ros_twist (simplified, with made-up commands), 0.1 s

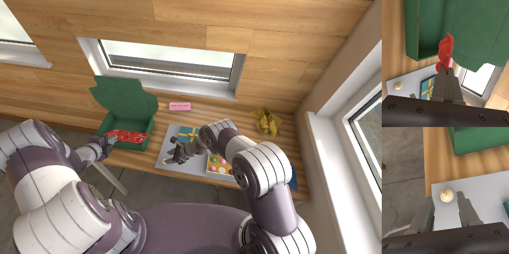R 438 129 77, 11 70 -71, 99 -16 -1, 43. L 434 358 252, 81 -14 -57, 56 -10 82, 2. Base. Camera 17 4 898, 61 1 -80, 3 -100 0

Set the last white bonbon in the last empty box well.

right_twist: {linear: {x: 0.015, y: 0.122, z: -0.003}, angular: {x: 0.07, y: -0.01, z: 0.02}}
right_gripper: {position: 0.043}
left_twist: {linear: {x: 0.000, y: 0.000, z: 0.000}, angular: {x: 0.00, y: 0.00, z: 0.00}}
left_gripper: {position: 0.000}
cmd_vel: {linear: {x: 0.000, y: 0.000}, angular: {z: 0.00}}
